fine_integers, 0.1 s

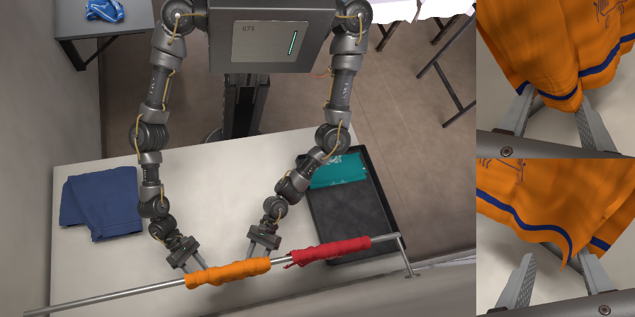R 755 -227 946, 74 59 -33, 67 -57 47, 46. L 732 -40 951, 85 -39 -36, -52 -73 -45, 46. Base. Camera 824 -180 2089, -40 9 -91, 6 100 7
75531,-22723,94625,-20639,-14023,-17567,4622,73200,-3969,95149,-22829,11421,-17587,4581,0,0,0

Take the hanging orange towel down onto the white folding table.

75735,-22862,94699,-20635,-14026,-17568,2722,73520,-3699,95226,-22834,11409,-17590,3581,-2,0,1
